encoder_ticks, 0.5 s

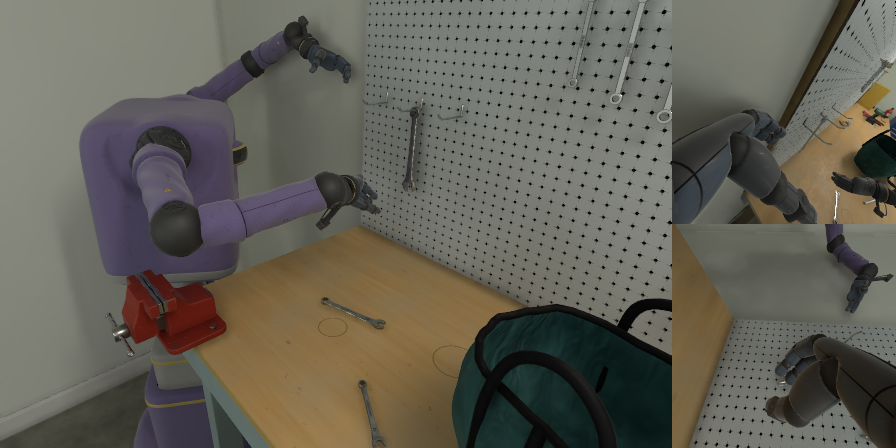R joints 55 79 -51 107 131 -32 -103, 519 -337 220, 79 16 -59, -1 97 26, 28, tips 17 18 106, 26 62 106, 7 62 106. L joints 123 38 -85 97 -74 53 -86, 483 28 475, -12 -85 -51, -98 1 21, 83, tips 17 11 104, 26 -92 107, 7 -92 107. Torso joints 431. Camera 255 -1246 620, 17 88 -43, 98 -19 0
2674,2951,1468,3260,3536,1685,871,28,17,18,106,26,62,106,7,62,106,3447,2475,1080,3156,1202,2646,1070,83,17,11,104,26,-92,107,7,-92,107,431

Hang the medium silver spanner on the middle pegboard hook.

2698,3004,1411,3269,3405,1656,1173,28,17,19,106,26,63,106,7,63,106,3447,2475,1079,3156,1202,2646,1070,83,17,11,104,26,-92,107,7,-92,107,431
